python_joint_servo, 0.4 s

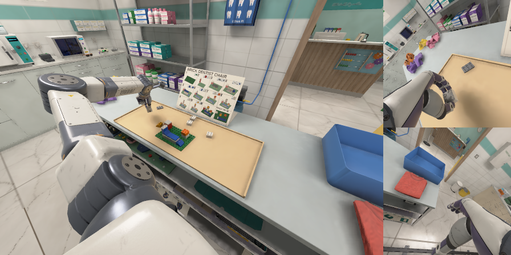R joints -50 79 98 115 94 -100 15, 351 -485 308, 0 0 -100, 100 0 0, 96, tips 15 -12 123, 21 106 124, 4 106 125, -13 107 122, -28 104 102. L joints 37 104 -56 77 70 -58 70, 342 811 83, 0 0 -100, -16 -99 0, 25, tips 15 -27 124, 24 -68 125, 6 -68 125, -10 -42 56, -22 -41 51. Torso joints 656. Base. Head 52 39. Camera 104 68 518, 48 61 -63, 78 -62 0
right.servo_j([-0.875, 1.383, 1.715, 2.012, 1.647, -1.748, 0.260])
right.gripper.move(0.096)
right.move_thumb(0.015, -0.012, 0.123)
right.move_index(0.021, 0.106, 0.124)
right.move_middle(0.004, 0.106, 0.125)
right.move_ring(-0.013, 0.107, 0.122)
right.move_little(-0.028, 0.104, 0.102)
left.servo_j([0.645, 1.816, -0.979, 1.342, 1.214, -1.009, 1.226])
left.gripper.move(0.025)
left.move_thumb(0.015, -0.027, 0.124)
left.move_index(0.024, -0.068, 0.125)
left.move_middle(0.006, -0.068, 0.125)
left.move_ring(-0.010, -0.042, 0.056)
left.move_little(-0.022, -0.041, 0.051)
torso.move(0.656)
base.move(0.000, 0.000, 0.000)
head.move(0.901, 0.682)

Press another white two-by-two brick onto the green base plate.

right.servo_j([-0.875, 1.387, 1.716, 2.011, 1.647, -1.750, 0.262])
left.servo_j([0.727, 1.978, -1.072, 1.675, 1.305, -0.798, 0.980])
left.gripper.move(0.010)
left.move_thumb(0.018, -0.058, 0.112)
left.move_index(0.021, -0.050, 0.119)
left.move_middle(0.005, -0.051, 0.119)
left.move_ring(-0.011, -0.043, 0.056)
left.move_little(-0.022, -0.042, 0.051)
